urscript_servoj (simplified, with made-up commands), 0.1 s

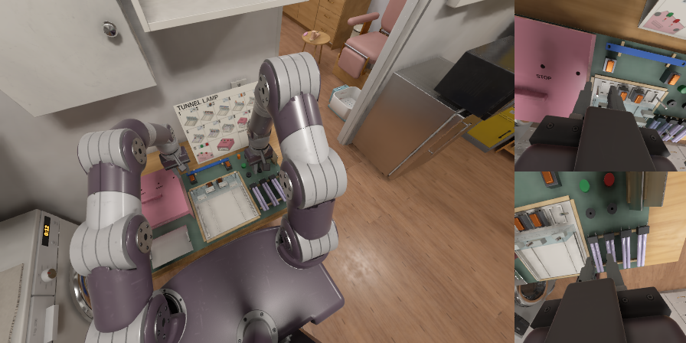R joints 8 21 21 113 1 24 -8, 392 -235 175, 0 1 -100, -1 -100 -1, 23. L joints -17 55 3 77 -1 46 18, 538 47 143, -1 2 -100, 1 -100 -2, 31. Torso joints 836. Base. Camera 6 -33 829, 48 -25 -84, -45 -89 0
right: servoj([0.1409, 0.3725, 0.3643, 1.9785, 0.0195, 0.4269, -0.1480])
right: rq_move(191)
left: servoj([-0.2937, 0.9601, 0.0575, 1.3393, -0.0174, 0.7967, 0.3158])
left: rq_move(170)
set_torso([0.836])
set_base([0.000, 0.000, 0.0000])

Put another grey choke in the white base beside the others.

right: servoj([0.2770, 0.3326, 0.3819, 2.0287, -0.0042, 0.4033, -0.2618])
left: servoj([-0.3120, 1.1063, 0.0411, 1.1936, -0.0135, 0.8017, 0.3310])
